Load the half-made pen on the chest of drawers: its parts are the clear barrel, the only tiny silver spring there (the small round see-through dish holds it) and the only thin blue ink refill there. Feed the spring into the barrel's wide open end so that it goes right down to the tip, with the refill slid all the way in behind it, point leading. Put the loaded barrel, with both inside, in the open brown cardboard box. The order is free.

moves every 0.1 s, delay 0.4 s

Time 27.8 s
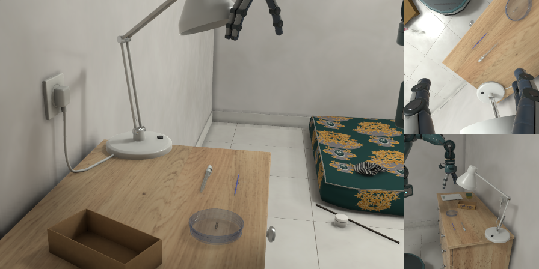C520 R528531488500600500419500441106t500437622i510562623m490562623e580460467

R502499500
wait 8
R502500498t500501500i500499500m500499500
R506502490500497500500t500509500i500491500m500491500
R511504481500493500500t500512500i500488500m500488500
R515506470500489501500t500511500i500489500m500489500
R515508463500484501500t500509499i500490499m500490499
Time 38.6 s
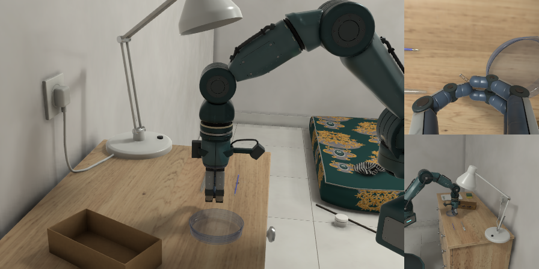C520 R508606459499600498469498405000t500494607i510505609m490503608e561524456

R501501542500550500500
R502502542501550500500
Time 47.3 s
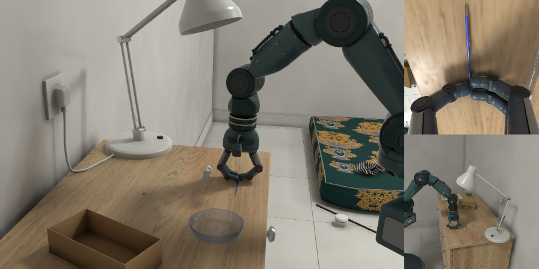C520 R523611489498600500401498515000t500493607i510505609m490505609e567522468

R488494542501500503500
R487496545501499503500
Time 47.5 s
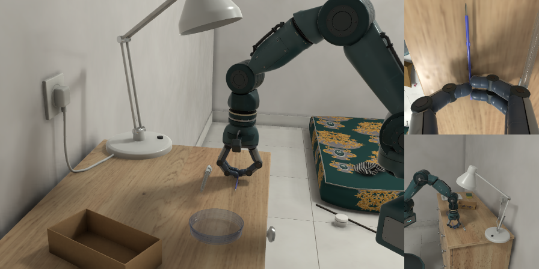C520 R522610491498600500401498515000t500493607i510505609m490505609e567522470

R487501545501499503500
R487506544501500503500
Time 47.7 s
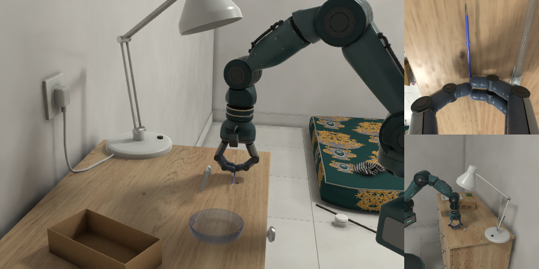C520 R519608500495600501401495515000t500493607i510505609m490505609e566524474

R489507538501500503500
R492506530501500503500
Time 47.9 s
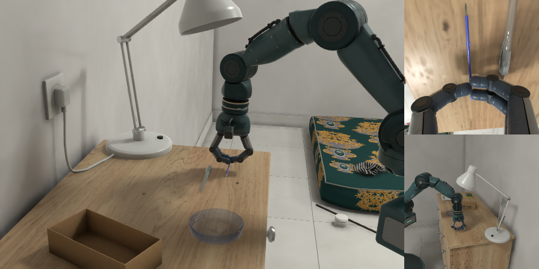C520 R517607507494600502401494514000t500493607i510505609m490505609e564528480

R495505516
R497505504
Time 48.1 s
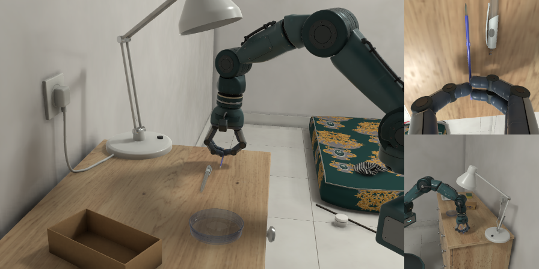C520 R514608517492600502401492514000t500493607i510505609m490505609e562534487

R499503499
R501501499
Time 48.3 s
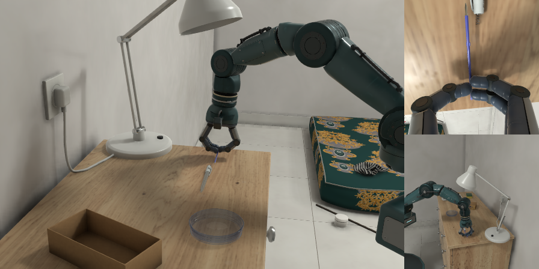C520 R511610526490600502401490514000t500493607i510505609m490505609e561539491

hold
hold
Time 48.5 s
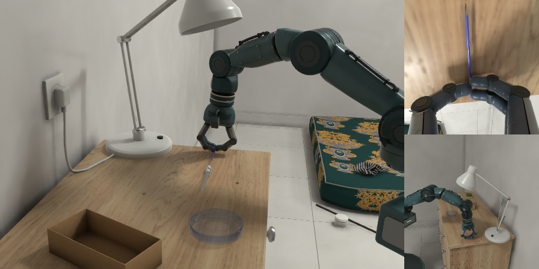C520 R510611528490599502402489514000t500493607i510505609m490505609e560541492

R501499498
R501500497
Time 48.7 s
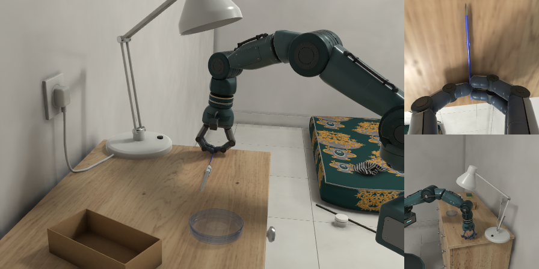C520 R510612528490599503402489514000t500493607i510505609m490505609e560541492

R502500497
R501499496
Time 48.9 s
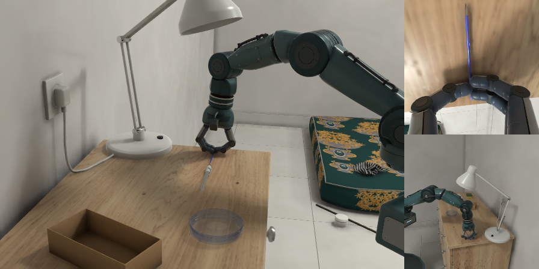C520 R510612528489599503402489514000t500493607i510505609m490505609e560541492

R501499495500500501500
R500499494
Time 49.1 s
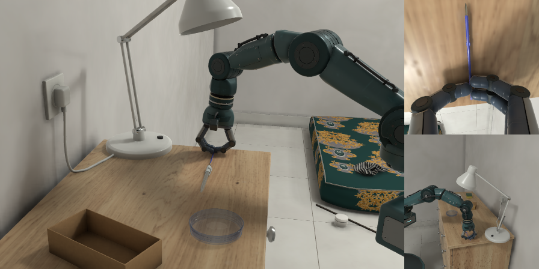C520 R510612527489599503402489514000t500493607i510505609m490505609e560541492

R500499494
R500499493
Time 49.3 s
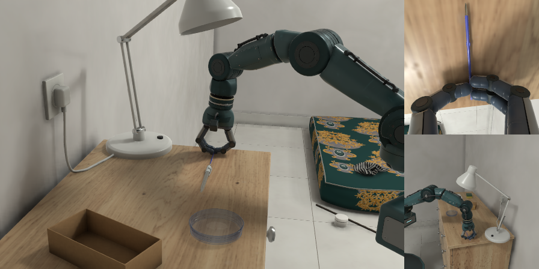C520 R510612527489599503402489514000t500493607i510505609m490505609e560540491

R500499492
R500499491
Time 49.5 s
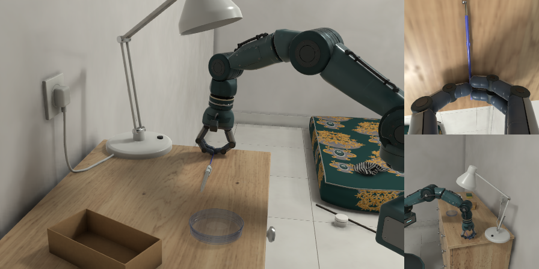C520 R510612525489599503402488514000t500493607i510505609m490505609e561539490

R499499488
R499499484
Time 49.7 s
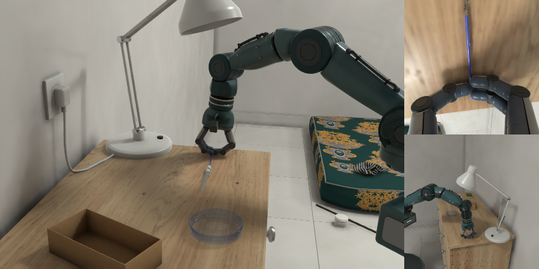C520 R509612524489599503402488514000t500493607i510505609m490505609e560539490

R499499483
R500499484
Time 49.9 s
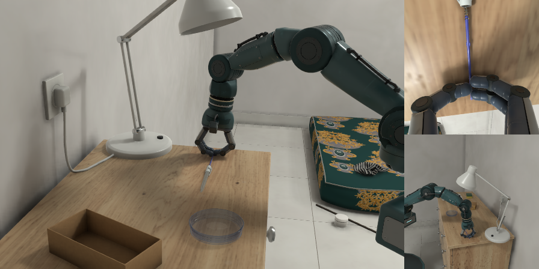C520 R509612522489599503402488514000t500493607i510505609m490505609e560538488

R499499484
R499499484
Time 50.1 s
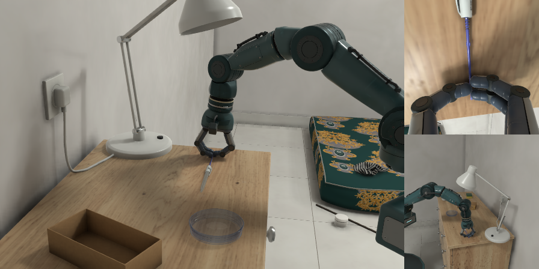C520 R509612520489599503402488514000t500493607i510505609m490505609e560536486

R499499485
R499499486
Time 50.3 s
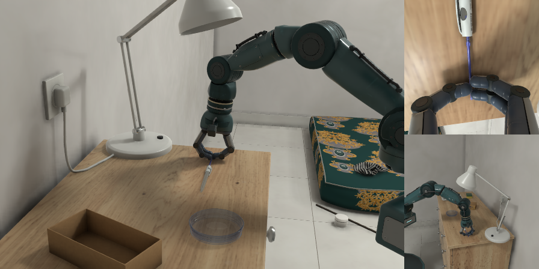C520 R508612515489599503402488514000t500493607i510505609m490505609e560535484

R500499491
R501499497
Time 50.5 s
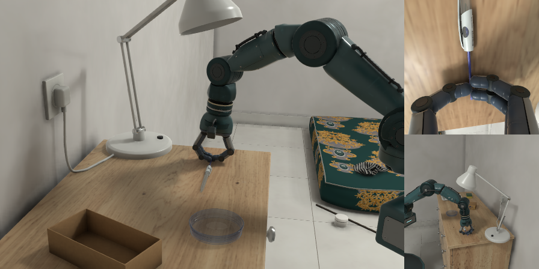C520 R508612512489599503402488514000t500493607i510505609m490505609e560534482

hold
hold
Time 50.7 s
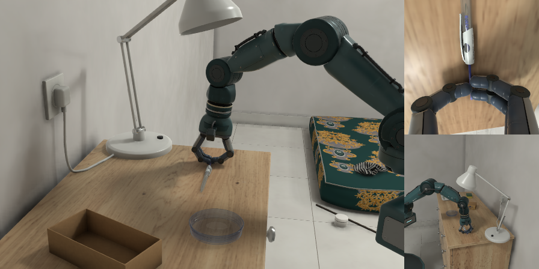C520 R507612509489599503402488514000t500493607i510505609m490505609e560533480

Rt500505497i500496498m500496498
Rt500502499i500499499m500498499
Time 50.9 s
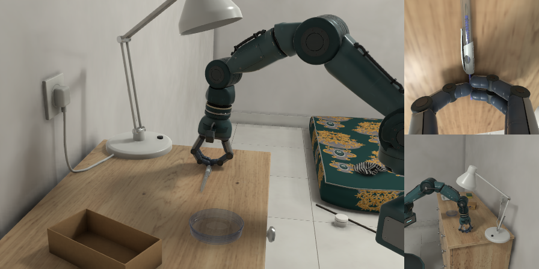C520 R507612508489599503402488514000t500493607i510505609m490505609e560532480

Rt500499500i500501500m500501500
Rt500498500i500502500m500502500
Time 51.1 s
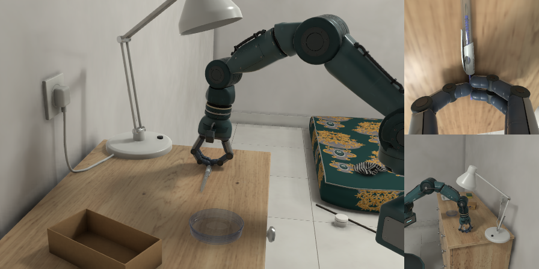C520 R507612508489599503402488514000t500493607i510505609m490505609e560532480

Rt500496500i500504500m500504500
Rt500495500i500506500m500506500
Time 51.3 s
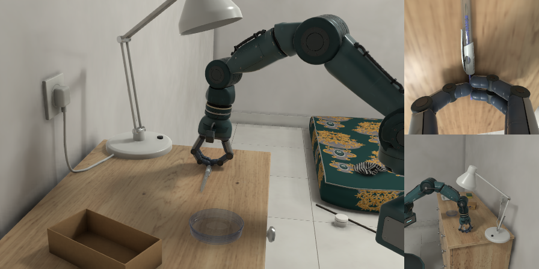C520 R507612508489599503402488514000t500493608i510505609m490505609e560532480

hold
Rm500504500
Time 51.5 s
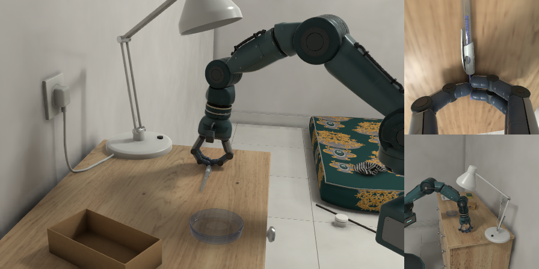C520 R507612508489599503402488514000t500492608i510506609m490506609e560532480

hold
Rt500499501
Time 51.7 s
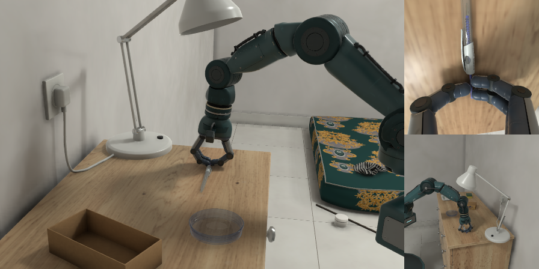C520 R507612508489599503402488514003t500490608i510507609m490507609e560532480

hold
Ri500501500
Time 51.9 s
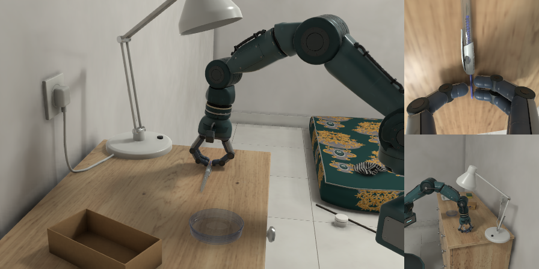C520 R507612508489599503402488514008t500488608i510511609m490510609e560532480

hold
hold
R501493498t500497500i500504501m500504501
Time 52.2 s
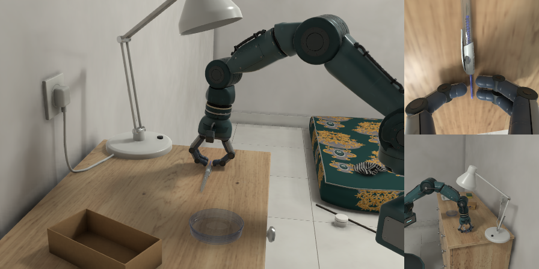C520 R507612508489599503402488514011t500487609i510512609m490512609e560532480

R500489494500500499500
R499491483500500498500i500503500m500503500
R497496472499500497500
R496499466499499496500
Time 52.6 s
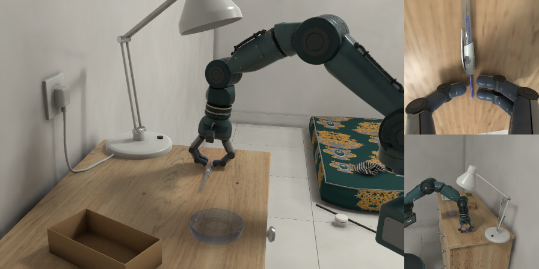C520 R507611508489599503402488514012t500486609i510513609m490512609e560532480

R496500466499499495500
R498499472499500496500
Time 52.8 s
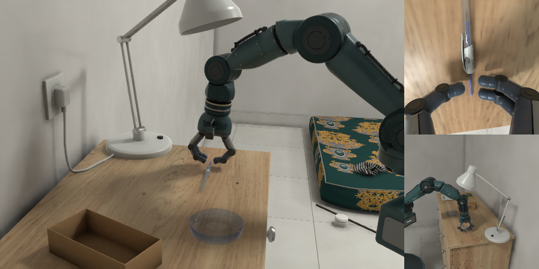C520 R507609503491600503401490514017t500484609i510515609m490515609e560531477

R499499480499500498500
R500499489
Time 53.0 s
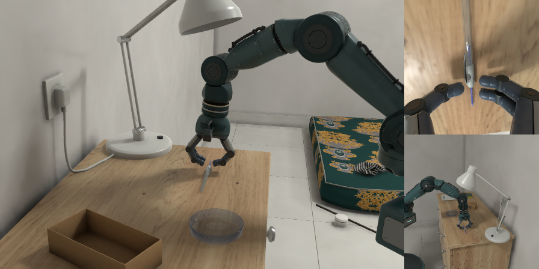C520 R505609495494600502401494513017t500484609i510516609m490515609e558530474

hold
hold
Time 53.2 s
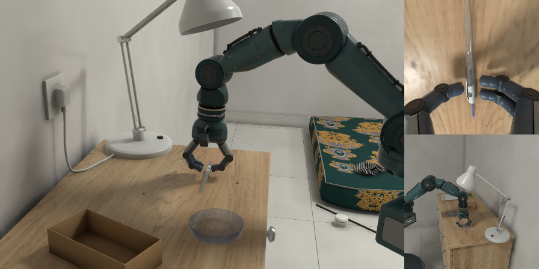C520 R505609490497600501401497513018t500484609i510516609m490515609e557530470

hold
R501504500
